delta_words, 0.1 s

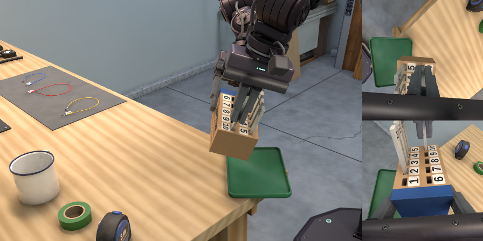R 90 390 788, -24 62 -75, -95 -31 4, 79. L 86 347 681, -31 95 8, -95 -32 4, 4. Camera 526, -3 46 89, 100 6 0

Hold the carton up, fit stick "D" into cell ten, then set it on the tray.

R up 3 near 1 tipaway 0 close 9 L left 2 down 5 away 2 tipaway 0 close 4
